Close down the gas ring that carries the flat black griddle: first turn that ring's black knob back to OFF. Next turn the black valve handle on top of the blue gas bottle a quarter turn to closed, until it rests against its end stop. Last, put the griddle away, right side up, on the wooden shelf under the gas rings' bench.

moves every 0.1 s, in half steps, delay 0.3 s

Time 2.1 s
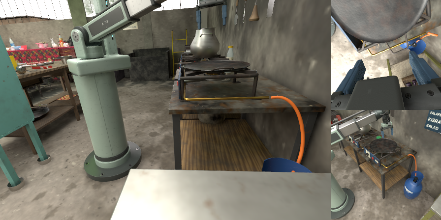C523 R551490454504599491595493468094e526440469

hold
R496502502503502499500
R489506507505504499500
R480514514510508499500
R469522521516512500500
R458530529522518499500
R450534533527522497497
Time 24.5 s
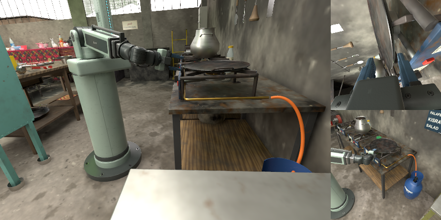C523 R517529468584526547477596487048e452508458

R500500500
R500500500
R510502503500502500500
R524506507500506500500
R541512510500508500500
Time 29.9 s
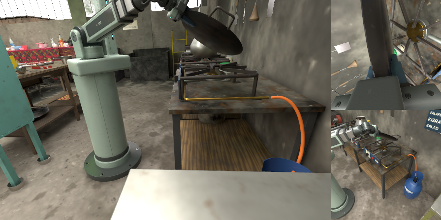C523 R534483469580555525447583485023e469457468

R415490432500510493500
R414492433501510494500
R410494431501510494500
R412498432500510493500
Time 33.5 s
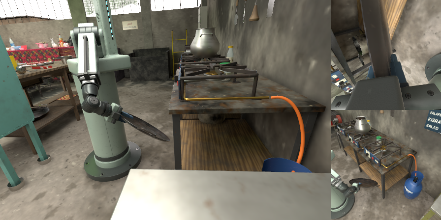C523 R445601461568561541448579468022e401551456

R563528574509498489500
R576524565509500489500
R585520552509502489500
R593518538508506491500
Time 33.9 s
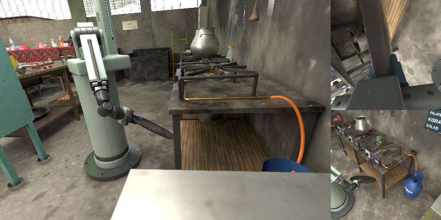C523 R456613479569558544451581468022e409561470

R601516525508508491500
R605514510508510491500
R607514500509510489500
R607512491507512488500
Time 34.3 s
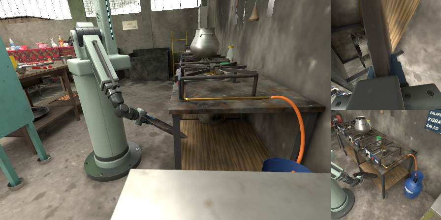C523 R475621491571557542452583471022e423569480

R609512485506514490500
R606514477505516491500
R603514470506514490500
R604516466505514487500
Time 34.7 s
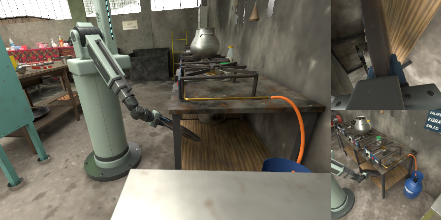C523 R498627492576555535450583476022e442577482

R604520466505512487500
R598526471506506485500
R590532476507498481500
R581536485507490476500
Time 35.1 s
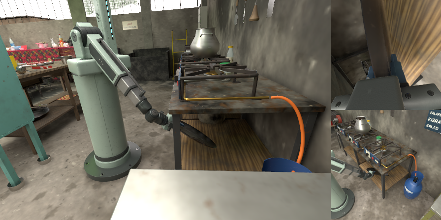C523 R521633486580554525448584483022e460584481

R574538488509486473500
R564538493510484476500
R557536494509484477500
R553534496507486481500
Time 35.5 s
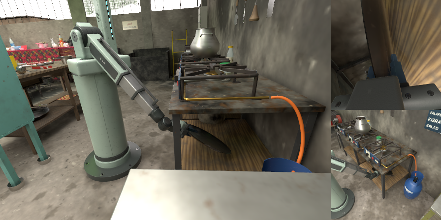C523 R541643481584548527454588485022e477598475

R547536495505488484500
R539540497504490489500
R531546495502492492500
R519554495499496502500
